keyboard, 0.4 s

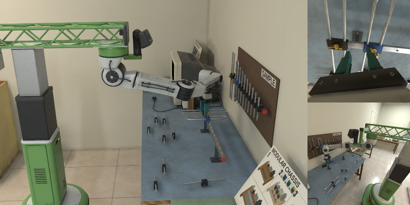R 303 829 1987, 0 100 -1, 32 -1 -95, 44. Base. Camera 978, -1 36 93, 100 2 0

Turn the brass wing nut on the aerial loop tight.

> d18 f1 s19 q12
